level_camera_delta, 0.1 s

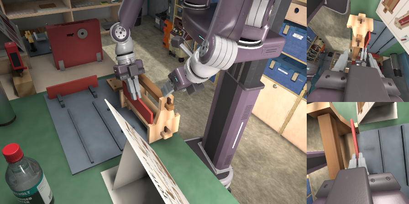R -43 519 669, 25 90 -35, -85 4 -52, 8. L 79 406 563, -30 81 51, -87 -1 -50, 56. Camera 656, 3 63 77, 100 -4 0

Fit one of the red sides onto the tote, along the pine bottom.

R500504500505500493501 L500500500
